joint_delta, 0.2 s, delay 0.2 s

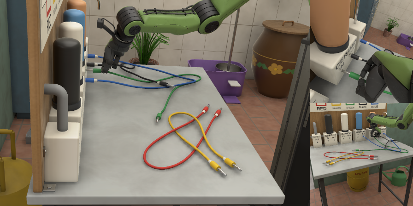R joints 24 34 67 -95 121, 498 -532 819, 33 -5 -94, -63 -76 -18, 0, tips 18 36 106, 19 53 108, 6 44 63, -10 43 56. Torso joints 720. Base. Camera 1357 443 1317, -69 -59 -41, -68 73 9

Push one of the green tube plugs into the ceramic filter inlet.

R519501470529530500t501517490i503484489m500500501r500500500 B500500500
